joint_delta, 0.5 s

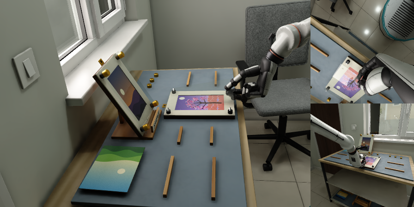R joints 27 -1 124 20 30 129, 615 -220 90, 95 -10 -31, -30 3 -95, 0, tips 22 59 174, 34 78 177, 10 77 177, -14 61 79, -32 59 72. Torso joints 327. Base. Camera 771 889 632, 11 -88 -47, -99 -8 -10

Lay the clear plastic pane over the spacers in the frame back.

R502494505492506502501t502523490i497491496m499487494r500500500l501500501 B500500500
